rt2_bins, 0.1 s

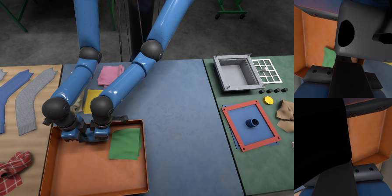R 676 -247 67, 31 7 -95, 94 9 32, 7. L 667 -157 66, 33 -18 -93, -94 -9 -32, 5. Base. Camera 738 10 704, -39 5 -92, 0 100 6

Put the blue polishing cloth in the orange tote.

0 132 128 126 128 126 128 234 132 128 126 128 126 128 236 128 128 128
